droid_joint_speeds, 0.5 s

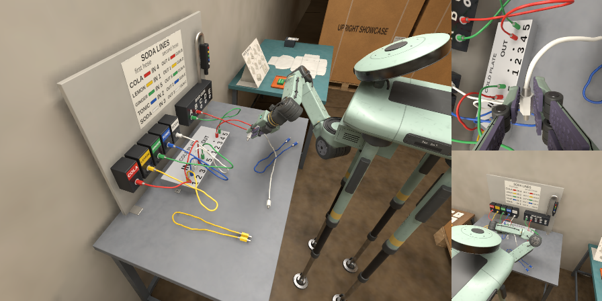R joints 41 116 -52 139 96 -109 -11, 556 137 246, 65 -11 -75, -72 -40 -57, 17. Torso joints 619. Base. Camera 170 938 915, 41 -62 -66, -84 -55 -1

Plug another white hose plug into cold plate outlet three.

[0.48, 0.06, 0.16, -0.01, -0.75, 0.00, -0.78, 1.00, -0.002, 0.000, 0.000, 0.000]
